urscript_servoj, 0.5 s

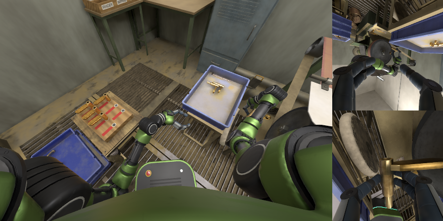R joints 47 30 82 19 -105 99, 456 -651 583, -24 -28 -93, -74 -56 36, 21, tips 0 -20 144, 12 19 146, -12 17 146. L joints -31 -10 126 26 -47 -127, 391 -146 693, -6 -93 -35, 100 -5 -3, 52, tips 0 35 146, 12 -34 146, -12 -34 147. Torso joints 292. Base. Head -4 58. Camera 102 -7 1284, 53 -4 -85, -7 -100 0
servoj([0.8236, 0.5221, 1.4231, 0.3321, -1.8288, 1.7314]) # right
rq_move(212) # right
set_thumb([0.000, -0.020, 0.144]) # right
set_index([0.012, 0.019, 0.146]) # right
set_middle([-0.012, 0.017, 0.146]) # right
servoj([-0.5480, -0.1809, 2.2040, 0.4611, -0.8169, -2.2127]) # left
rq_move(151) # left
set_thumb([0.000, 0.035, 0.146]) # left
set_index([0.012, -0.034, 0.146]) # left
set_middle([-0.012, -0.034, 0.147]) # left
set_torso([0.292])
set_base([0.000, 0.000, 0.0000])
set_head([-0.0700, 1.0124])

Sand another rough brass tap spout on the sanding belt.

servoj([0.9764, 0.1587, 1.7355, 0.4226, -1.8351, 1.4424]) # right
rq_move(243) # right
set_thumb([0.000, -0.007, 0.140]) # right
set_index([0.012, 0.006, 0.141]) # right
set_middle([-0.012, 0.006, 0.141]) # right
servoj([-0.5474, -0.1811, 2.2032, 0.4620, -0.8161, -2.2135]) # left
rq_move(150) # left
set_base([0.000, 0.000, -0.0005])
set_head([-0.0714, 1.0120])
